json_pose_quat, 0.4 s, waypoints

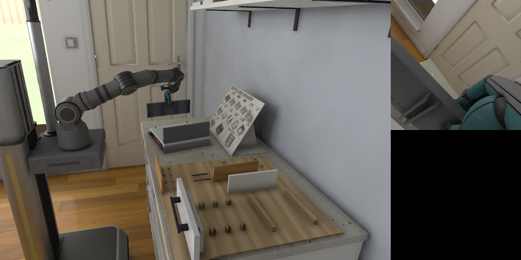R 524 297 168, -1 -2 -100, -17 98 -1, 11, tips 12 27 104, 17 50 105, 3 51 105. Base. Camera 303 -1212 627, 23 90 -37, 97 -24 2
{"arm": {"position": [0.524, 0.297, 0.168], "rotation": [0.006, 0.087, -0.996, 0.008], "gripper": 0.011, "thumb": [0.012, 0.027, 0.104], "index": [0.017, 0.050, 0.105], "middle": [0.003, 0.051, 0.105]}, "base": [0.000, 0.000, 0.000]}

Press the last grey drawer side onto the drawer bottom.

{"arm": {"position": [0.522, 0.311, 0.127], "rotation": [0.004, 0.113, -0.994, 0.005], "gripper": 0.000, "thumb": [0.014, 0.045, 0.098], "index": [0.017, 0.038, 0.101], "middle": [0.004, 0.045, 0.103]}}
